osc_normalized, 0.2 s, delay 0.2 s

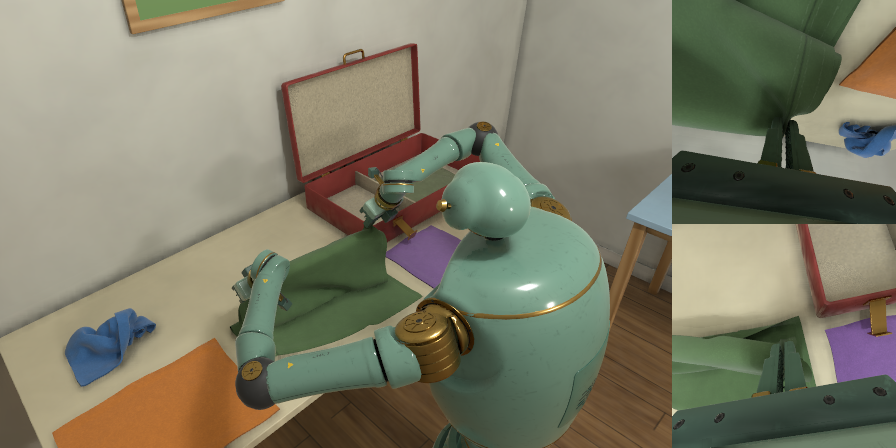R 526 -139 204, 51 -8 -85, -13 -99 1, 4. L 638 232 133, 64 -7 -77, 12 99 1, 6. Base. Camera -220 790 1037, 56 -60 -57, -75 -66 -4

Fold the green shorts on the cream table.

[0.129, -0.014, 0.102, 0.000, 0.000, 0.000, 1.00, 0.097, -0.011, 0.041, 0.000, 0.000, 0.000, 0.89, 0.000, 0.000, 0.000]
